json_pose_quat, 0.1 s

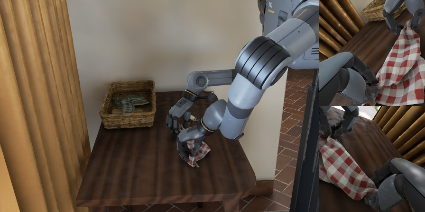R 443 -96 24, 0 0 -100, 87 49 0, 5, tips 17 36 122, 24 56 124, 6 59 124, -14 63 120. L 425 77 25, -1 -7 -100, -92 39 -2, 0, tips 17 -38 123, 24 -52 124, 6 -52 124, -13 -48 121. Base. Camera 538 1063 648, -1 -92 -40, -100 3 -4
{"right": {"position": [0.443, -0.096, 0.024], "rotation": [0.002, 0.503, 0.864, -0.001], "gripper": 0.005, "thumb": [0.017, 0.036, 0.122], "index": [0.024, 0.056, 0.124], "middle": [0.006, 0.059, 0.124], "ring": [-0.014, 0.063, 0.120]}, "left": {"position": [0.425, 0.077, 0.025], "rotation": [0.022, 0.552, -0.833, 0.027], "gripper": 0.000, "thumb": [0.017, -0.038, 0.123], "index": [0.024, -0.052, 0.124], "middle": [0.006, -0.052, 0.124], "ring": [-0.013, -0.048, 0.121]}, "base": [0.000, 0.000, 0.000]}

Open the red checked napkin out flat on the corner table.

{"right": {"position": [0.443, -0.096, 0.023], "gripper": 0.017, "thumb": [0.017, 0.027, 0.123], "index": [0.025, 0.066, 0.125], "middle": [0.006, 0.068, 0.125], "ring": [-0.014, 0.071, 0.121]}, "left": {"position": [0.425, 0.076, 0.025], "thumb": [0.018, -0.044, 0.121], "index": [0.024, -0.047, 0.122]}}
